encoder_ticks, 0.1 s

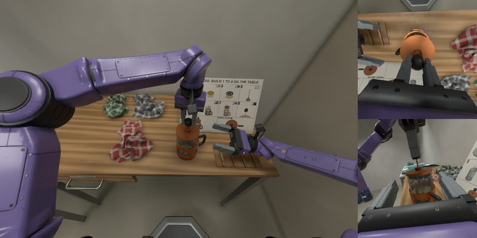R joints 132 75 21 121 52 -63 60, 428 -153 1009, 17 97 18, 98 -17 0, 94. L joints 126 10 77 83 91 109 -159, 451 -37 1074, 1 0 -100, 23 97 0, 29. Torso joints 684. Base. Head 0 45. Camera 131 0 1403, 71 0 -71, 0 -100 0
3550,2900,2291,3420,2637,1326,2732,94,3487,2159,2926,2992,3084,3284,238,29,684,0,0,2048,2049,2561

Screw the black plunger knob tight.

3550,2900,2291,3420,2638,1326,2732,94,3483,2160,2926,2996,3083,3280,173,19,683,0,0,2048,2050,2561
